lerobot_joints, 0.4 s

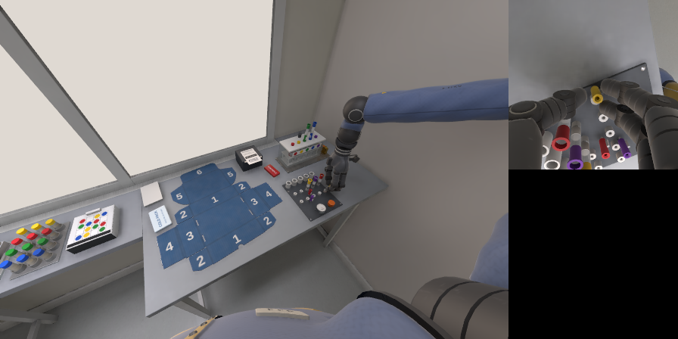R joints 116 62 -132 116 -72 8 -33, 601 -449 48, -12 1 -99, -99 11 12, 16, tips 0 -20 177, 15 19 178, -15 19 178. Torso joints 750. Base. Camera 137 -20 668, 70 -10 -71, -14 -99 -1
{"j1.pos": 116.5, "j2.pos": 61.7, "j3.pos": -131.8, "j4.pos": 116.4, "j5.pos": -72.2, "j6.pos": 8.3, "j7.pos": -33.1, "grip.pos": 10, "thumb_x.pos": 0.0, "thumb_y.pos": -19.6, "thumb_z.pos": 176.5, "index_x.pos": 15.2, "index_y.pos": 18.6, "index_z.pos": 178.1, "middle_x.pos": -15.2, "middle_y.pos": 18.8, "middle_z.pos": 178.2, "t1.pos": 750.0, "forward.pos": 0.0, "left.pos": 0.0, "turn_left.pos": 0.0}

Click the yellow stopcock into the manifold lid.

{"j1.pos": 116.3, "j2.pos": 61.8, "j3.pos": -131.6, "j4.pos": 116.5, "j5.pos": -72.2, "j6.pos": 8.2, "j7.pos": -33.0, "grip.pos": 6, "thumb_x.pos": 0.0, "thumb_y.pos": -14.6, "thumb_z.pos": 176.5, "index_x.pos": 15.2, "index_y.pos": 13.6, "index_z.pos": 178.1, "middle_x.pos": -15.2, "middle_y.pos": 13.8, "middle_z.pos": 178.2, "t1.pos": 750.2, "forward.pos": 0.0, "left.pos": 0.0, "turn_left.pos": 0.0}
